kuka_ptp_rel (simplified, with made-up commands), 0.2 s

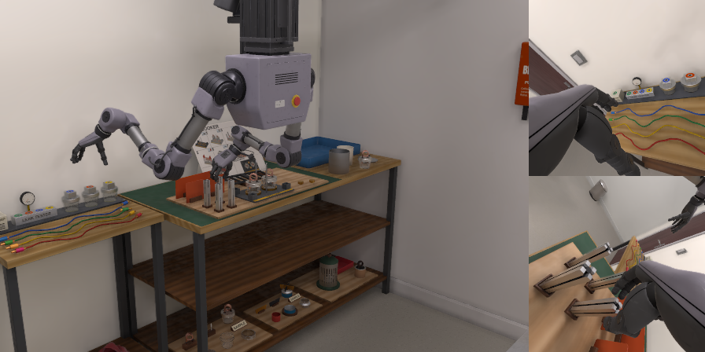R joints 7 2 99 39 -83 -94, 494 -182 144, 41 0 -91, 1 100 0, 40, tips 15 19 125, 23 74 125, 5 74 125, -11 40 66, -27 38 60. L joints 22 19 100 0 -84 34, 578 428 327, 12 -3 -99, -83 -55 -9, 96, tips 15 12 123, 26 -105 124, 5 -106 125, -16 -106 122, -40 -102 103. Torso joints 769. Base. Camera -1442 1532 897, 66 -69 -28, -72 -69 0

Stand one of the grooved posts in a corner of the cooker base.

R: PTP_REL {A1 -0.04, A2 0.01, A3 -0.82, A4 0.08, A5 0.66, A6 -0.55}
